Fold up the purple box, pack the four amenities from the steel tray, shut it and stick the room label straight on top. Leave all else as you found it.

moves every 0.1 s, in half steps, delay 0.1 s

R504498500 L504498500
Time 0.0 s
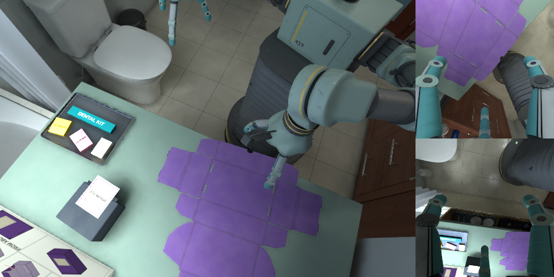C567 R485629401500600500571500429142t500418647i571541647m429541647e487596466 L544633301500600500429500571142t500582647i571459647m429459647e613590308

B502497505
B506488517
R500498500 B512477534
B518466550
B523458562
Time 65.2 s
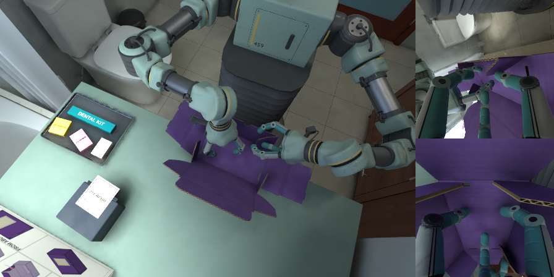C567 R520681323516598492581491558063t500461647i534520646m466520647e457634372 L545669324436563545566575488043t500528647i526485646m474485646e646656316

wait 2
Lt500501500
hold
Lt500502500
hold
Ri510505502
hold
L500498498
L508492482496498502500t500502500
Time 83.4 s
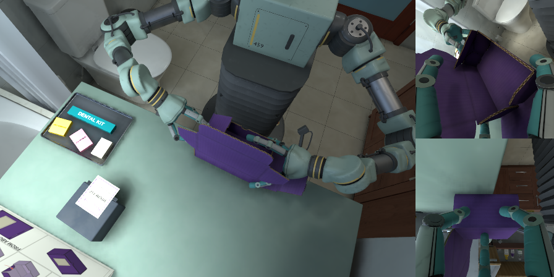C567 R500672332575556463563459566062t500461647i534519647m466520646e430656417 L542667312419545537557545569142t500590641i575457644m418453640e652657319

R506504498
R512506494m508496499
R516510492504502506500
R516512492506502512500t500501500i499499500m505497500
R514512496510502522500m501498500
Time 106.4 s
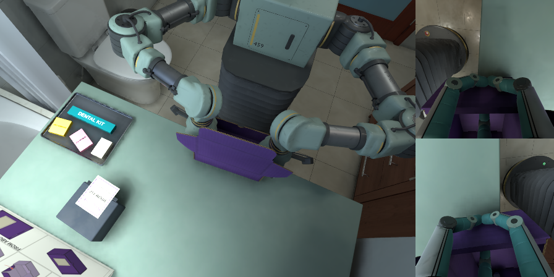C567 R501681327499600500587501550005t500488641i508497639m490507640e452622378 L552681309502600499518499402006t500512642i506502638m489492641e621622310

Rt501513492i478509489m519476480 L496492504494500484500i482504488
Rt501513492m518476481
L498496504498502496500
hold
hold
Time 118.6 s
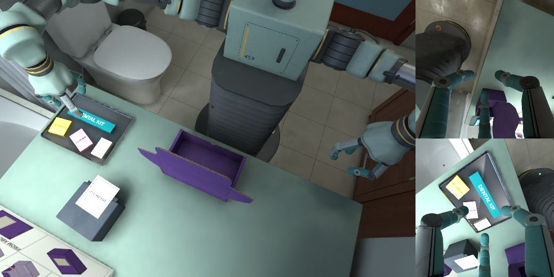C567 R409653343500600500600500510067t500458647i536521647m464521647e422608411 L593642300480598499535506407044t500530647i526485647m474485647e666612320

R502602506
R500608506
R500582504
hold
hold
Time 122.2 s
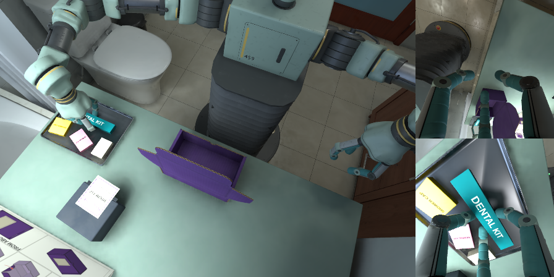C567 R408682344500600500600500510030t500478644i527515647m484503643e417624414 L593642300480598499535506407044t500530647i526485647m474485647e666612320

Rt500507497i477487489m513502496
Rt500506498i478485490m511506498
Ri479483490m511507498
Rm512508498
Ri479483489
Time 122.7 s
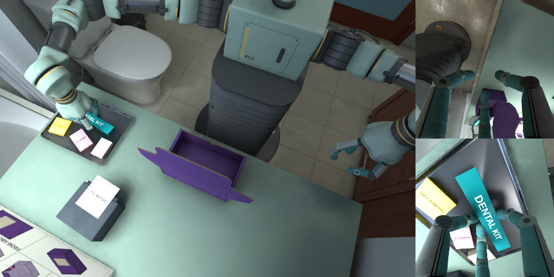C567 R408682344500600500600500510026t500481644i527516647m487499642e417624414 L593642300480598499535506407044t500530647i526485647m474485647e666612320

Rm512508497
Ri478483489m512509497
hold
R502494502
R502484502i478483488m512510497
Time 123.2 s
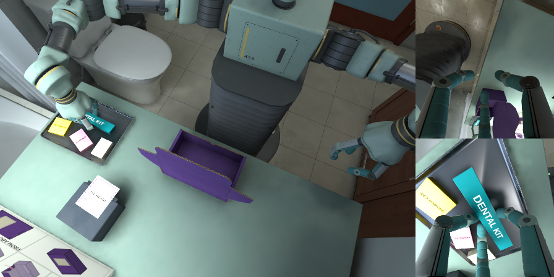C567 R408682344500600500600500509026t500481644i528515647m488500642e417624414 L593642300480598499535506407044t500530647i526485647m474485647e666612320

R502464502
R502426502
R508390500i474487489m510499495
R536376493498500500500
R572386487496500502500
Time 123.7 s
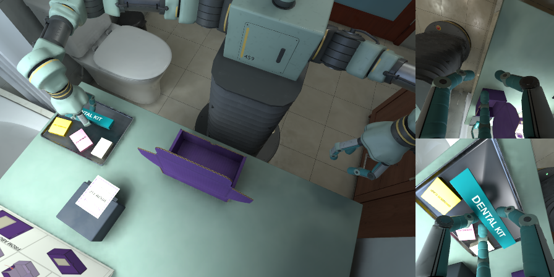C567 R409668343500600500600500509026t500481644i527516647m488500642e418618413 L592642300480598499535506407044t500530647i526485647m474485647e666612320

R608420480494500502500t500506497i477486489
R634450474492500504500i479485490m512503495
R648474472492500504500i479484490
R654486472492500504500
R656490472492500502500i479484490e517486444
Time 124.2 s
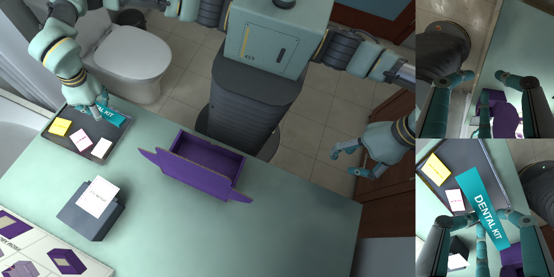C567 R433658338497600495600503509026t500481644i526516647m487499642e420613409 L593642300480598499535506407044t500530647i526485647m474485647e666612320

R656492472490500502500m512504496
R656492470490500502500i479484490
R654492468490498502500
R651494460492498502500
R647496450492498502500
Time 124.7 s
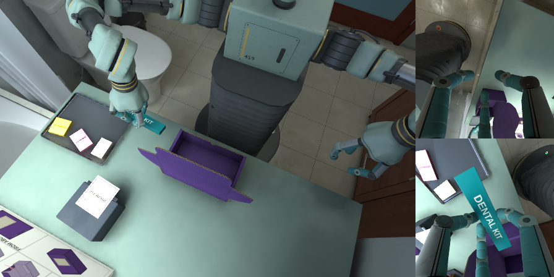C567 R460657332495599490599506509026t500481644i527516647m488499642e426610395 L593642300480598499535506407044t500530647i526485647m474485647e666612320

R641498438490500502500i480483490m513505496
R635500426490500502500
R629502416490500502500
R625504408490500502500
R617512404
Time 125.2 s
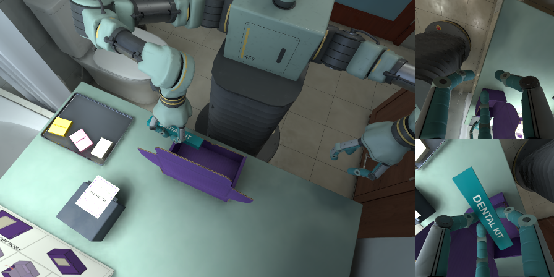C567 R486657318492598484599509509026t500481644i528514648m488499642e440607372 L593642300480598499535506407044t500530647i526485647m474485647e666612320

R605518408494498502500
R573516435
R541510463
hold
R502498500
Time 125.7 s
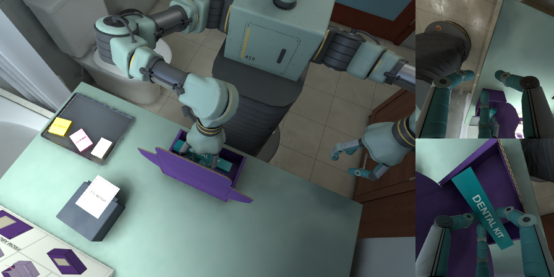C567 R503660304491598482599511510026t500481644i528514648m488499642e453608359 L593642300480598499535506407044t500530647i526485647m474485647e666612320

hold
hold
hold
hold
hold
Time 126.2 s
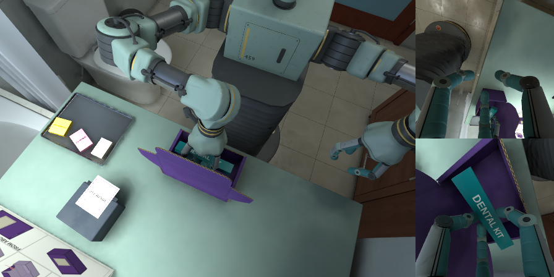C567 R503660304491598481599511510026t500481644i528514648m488499642e453608359 L593642300480598499535506407044t500530647i526485647m474485647e666612320

R496498502
hold
R496498502
Ri478484489m512506496
hold
hold
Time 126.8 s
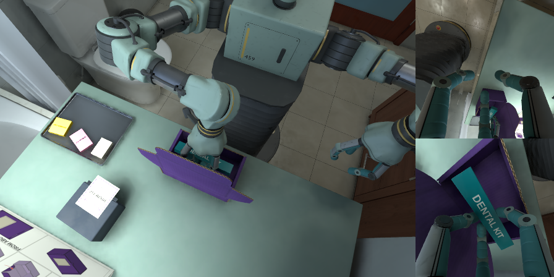C567 R502660304491598481599511510026t500481643i529514648m489500642e452608359 L593642300480598499535506407044t500530647i526485647m474485647e666612320

R494530494i475488489m510501495
R490562486
R486594478
R486600476i477485490
R490584482i478484490m512502496
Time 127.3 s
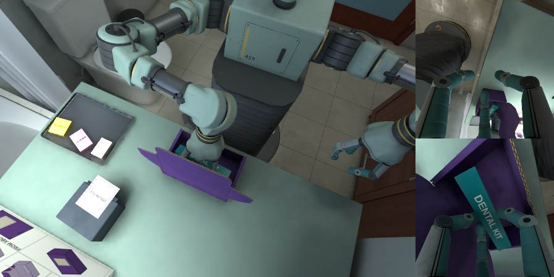C567 R501669301491598481599511510026t500481643i526517647m488499641e451616357 L593642300480598499535506407044t500530647i526485647m474485647e666612320

R496560492i479484490m512503496
R498536498
R500520502t500504498i484488493m509502497
R498510502t500502499i494496498m503501499
Rt500499500i500501500m499500500
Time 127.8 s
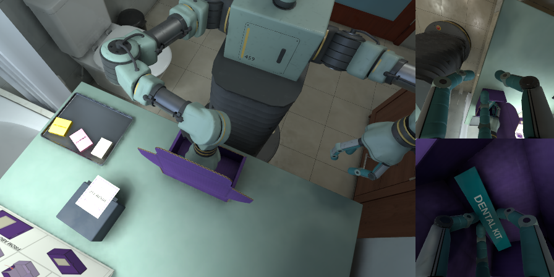C567 R500680299491598481599511510026t500480643i527516647m488499641e451622356 L593642300480598499535506407044t500530647i526485647m474485647e666612320

Rt500498500i501501500m498501500
Rt500497500i502501500m497502500
Rt500496500i503501499m496503500
Rt500485502i510504499m481515503
Ri510505499m483517504
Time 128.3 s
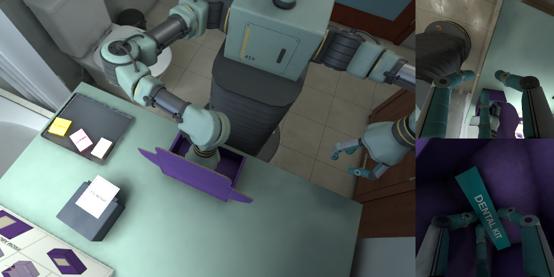C567 R500680299491598481599511510039t500473644i532519647m481503642e451622356 L593642300480598499535506407044t500530647i526485647m474485647e666612320

Rt500490502i505502500m487514504
Rt500496501m495508502
R500498504498500500500i497498500
R500492504488500504500t500501500m503500500
R502486506476500510500t500506499i492495498m508496498
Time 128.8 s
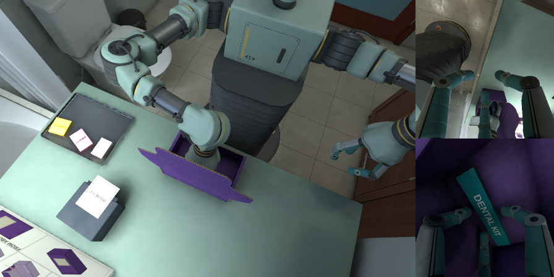C567 R500680299491598480599511510059t500463646i534520646m469518646e451622356 L593642300480598499535506407044t500530647i526485647m474485647e666612320

R502480508468500514500t500511497i487493496m513493496
R502478508464500515500t500500501i498499501m499501501
R500482506472500510500
R498490502t500497502i502501502m495503502
R498496498t500503499i497498499m504498499
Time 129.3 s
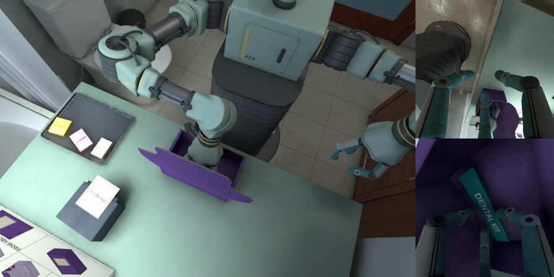C567 R500677299484591462598520507051t500466647i529517647m472516646e449619358 L593642300480598499535506407044t500530647i526485647m474485647e666612320

R496500496t500503500i497498500m502499500
R496502496i497498499m503499499
R496502496t500506499i492495498m507496498
R496502496t500512496i486492495m514492495
R496500496t500512496i486492495m513492495
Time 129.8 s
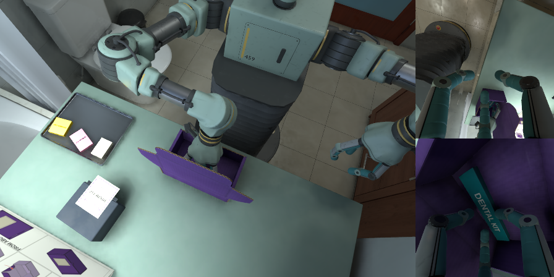C567 R499678298483591461598521506031t500475645i520512644m480511644e449620357 L593642300480598499535506407044t500530647i526485647m474485647e666612320

R496500496t500511497i487493495m512493495
R496500496t500498504i504502505m496502505
R496502496t500494504i509505505m491505506
R496502496t500498502i502501503m497502503
Rt500499501i505503503m497502502
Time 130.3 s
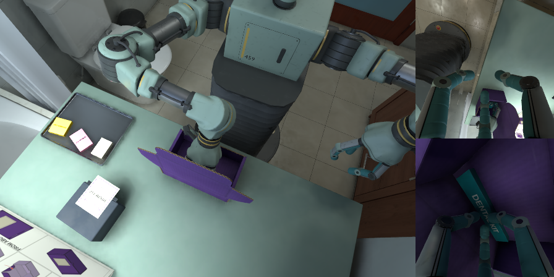C567 R499678297483591461598521506023t500478646i515508644m482510646e449620357 L593642300480598499535506407044t500530647i526485647m474485647e666612320

R498500500i506503503
R500494506i508505504m498501501
R504482516i508505504
R512448532i509505504
R519412548i508505503
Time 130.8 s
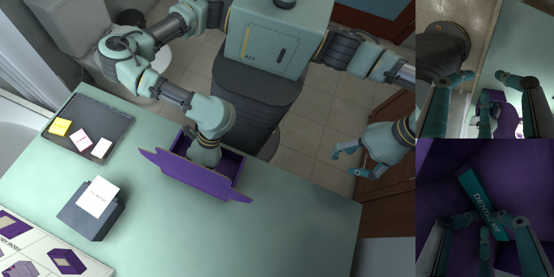C567 R499676298483591461598521506028t500478647i520512647m481511647e449619358 L593642300480598499535506407044t500530647i526485647m474485647e666612320

R529394572i502501500
R529398590t500496500i501500499m497502500
R489426594t500488500i507504499m489506500
R437454589502496502500t500485500i511506499m486508500
R391474584510482502500m489506500
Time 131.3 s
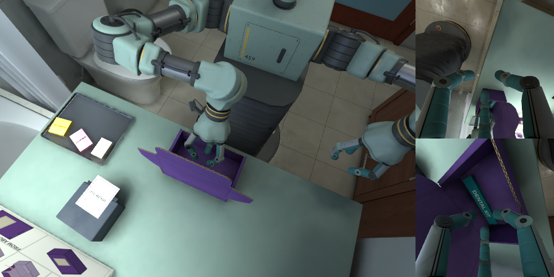C567 R502660311483590461598521506042t500470647i526515647m475514647e446607365 L593642300480598499535506407044t500530647i526485647m474485647e666612320

R367482578518466502500
R361484574524452502500
R359486566526444502500e414512639
R355488556526442502500
R353490544526440504500
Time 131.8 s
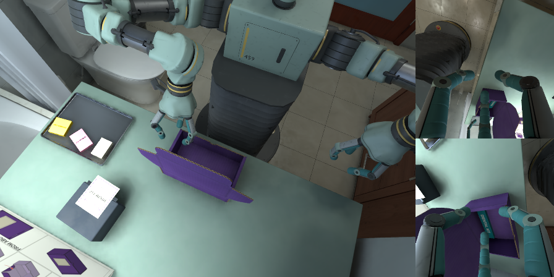C567 R477657325491595469592520533060t500462647i533519647m467519647e428609391 L593642300480598499535506407044t500530647i526485647m474485647e666612320

R348494528526440504500
R346498514526440504500
R346502496526440504500
R348506480526440504500
R355516460526440504500
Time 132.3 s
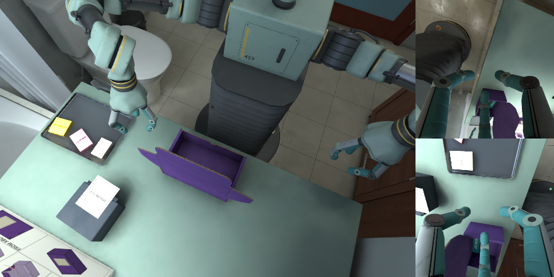C567 R448657329499599484572512569060t500462647i533519647m467519647e423610403 L593642300480598499535506407044t500530647i526485647m474485647e666612320

R365528448524440504500
R379556454520450504500
R398578471516462504500
R430570489
R462546499
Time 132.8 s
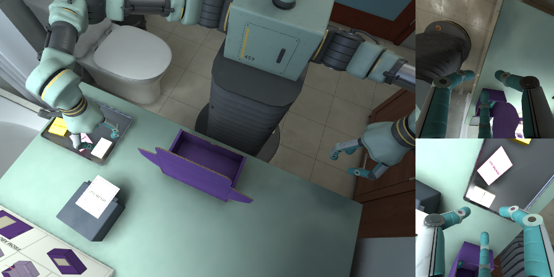C567 R423667322501600500544500590060t500462647i533519647m467519647e426612393 L593642300480598499535506407044t500530647i526485647m474485647e666612320

hold
hold
R500498502
hold
R500502500
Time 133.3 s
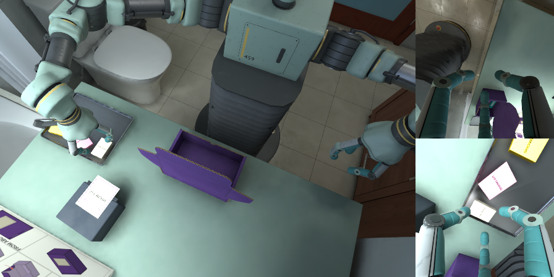C567 R421670322500600500542500591060t500462647i533519647m467519647e425613393 L593642300480598499535506407044t500530647i526485647m474485647e666612320

R498528498500498500500
R498554496
R498562498
R498548500
R500528502
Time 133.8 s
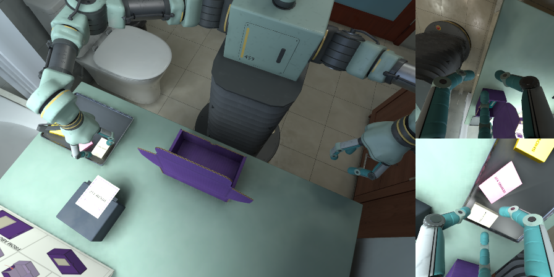C567 R420677321500600501542499591060t500462647i533519647m467519647e425618392 L593642300480598499535506407044t500530647i526485647m474485647e666612320

R502514502
hold
R502502502
R500500502
R498498502m500501500
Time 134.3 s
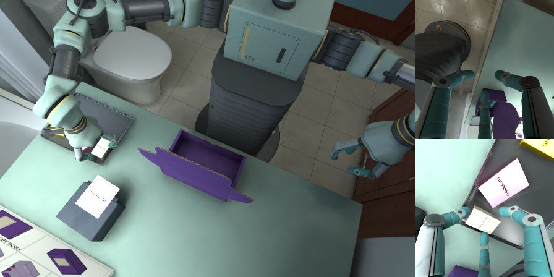C567 R420680321500600500542500591060t500462647i533519647m467519646e424619392 L593642300480598499535506407044t500530647i526485647m474485647e666612320

R496498508
R492496514
R490496520
R488496522
R488496524
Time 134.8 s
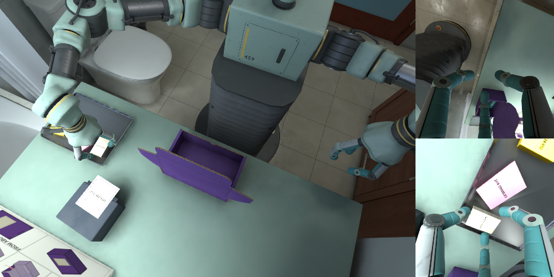C567 R419680323500600500542500591060t500462647i533519647m467519646e423619394 L593642300480598499535506407044t500530647i526485647m474485647e666612320

R488498522
R490502516
R496506508
R502508494
R508508482
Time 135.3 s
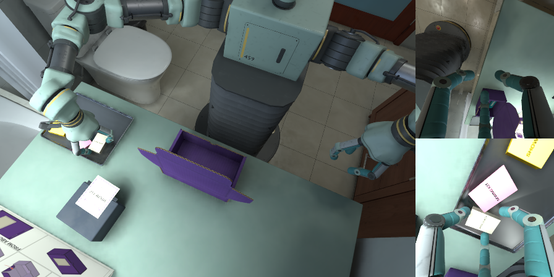C567 R417681326500600500542500591060t500462647i533519647m467519646e422619396 L593642300480598499535506407044t500530647i526485647m474485647e666612320

R508506480
R506502486
hold
Rt500505500i496498500m503498500
Rt500506500i495498500m504498500
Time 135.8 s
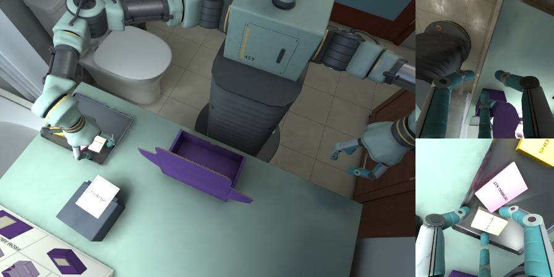C567 R418682323500600500542500591059t500463647i533519647m467519646e423620393 L593642300480598499535506407044t500530647i526485647m474485647e666612320

Rt500506500i495498500m504498500
Rt500506500i495497500m504498500
Rt500506500i496497500m504498500
Rt500506500i496497500m504497500
Rt500506500i498499500m504497500
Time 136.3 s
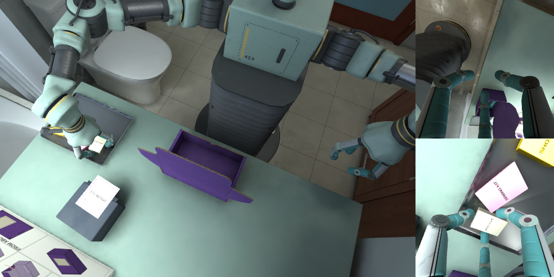C567 R418682323500600500542500591045t500472647i527515647m472516647e423620393 L593642300480598499535506407044t500530647i526485647m474485647e666612320

Rt500504498i495498498m504497498
Rt500508496i487493495m512494495
Rt500513494i480489491m519490492
Ri480489491m520490492
Ri481493492
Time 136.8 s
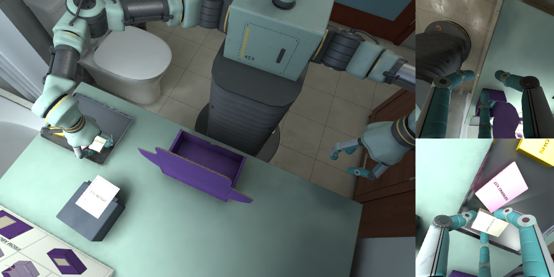C567 R418682323500600500542500591036t500478645i523510645m473515646e423620393 L593642300480598499535506407044t500530647i526485647m474485647e666612320

Ri482496493m521489491
Ri482497493
Ri482498493
hold
hold
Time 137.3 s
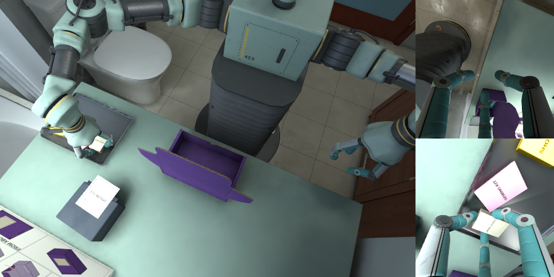C567 R418682323500600500542500591036t500478645i523511645m473515646e423620393 L593642300480598499535506407044t500530647i526485647m474485647e666612320

hold
Ri482498493m520489491
R502496502
Ri482499493m522489490
hold
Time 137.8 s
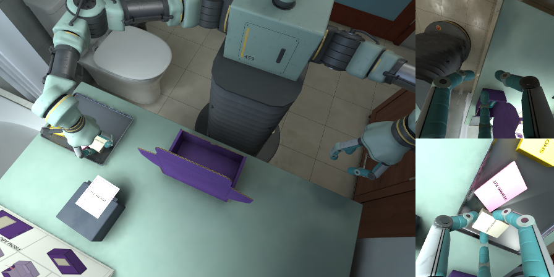C567 R418682323500600500542500591035t500479645i522513645m473514646e423620393 L593642300480598499535506407044t500530647i526485647m474485647e666612320

R502498502
R502498502t500508497i482495493m523492491
hold
Rt500506498i481493492m523495491
R502494502m523496491
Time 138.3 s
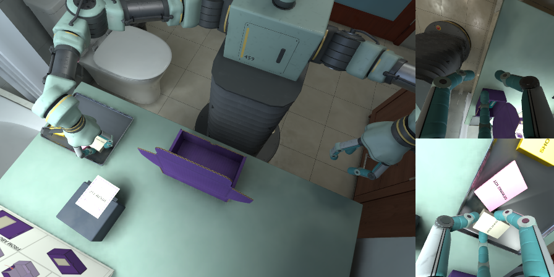C567 R418682323500600500542500591034t500480644i522515646m473512645e423620393 L593642300480598499535506407044t500530647i526485647m474485647e666612320

R502484502m523497491
R502464502t500505497i481493492
R502426502t500502499i484494494m521499493
R508390504t500499500i486496495m518500494
R534374512t499500500i483495493m519498493
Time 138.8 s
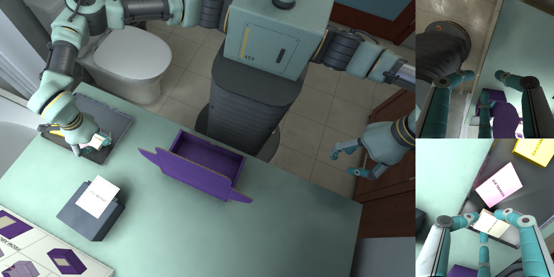C567 R418671323500600500542500591036t500479645i525513646m475514645e424615393 L593642300480598499535506407044t500530647i526485647m474485647e666612320

R566382523
R603412535i482497493
R629444540t499500500
R645470536
R652484528t500502499i479496492m520496492
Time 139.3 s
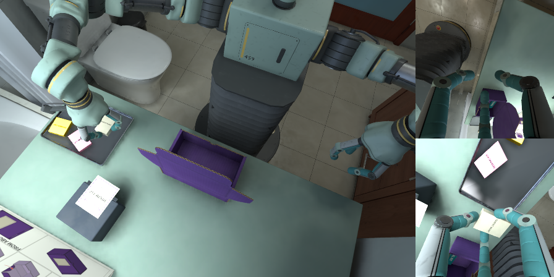C567 R439657328500600500542500591036t500479645i525513646m475514645e426606397 L593642300480598499535506407044t500530647i526485647m474485647e666612320

R656490518t500504499i477495491m522496492
R658494508t500505498i475494490m523495491
R658496494500498498500i476495490m522496491
R656500482i477496491m521497492e547486415
R652500466t500503499m522497492
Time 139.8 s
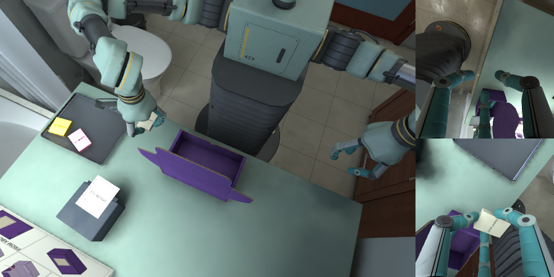C567 R467656328500600500541500591035t500480644i525513646m475514645e431604388 L593642300480598499535506407044t500530647i526485647m474485647e666612320

R649502454
R647502444m522497492
R643506438t500502499i477496491
R635512432
R621518432
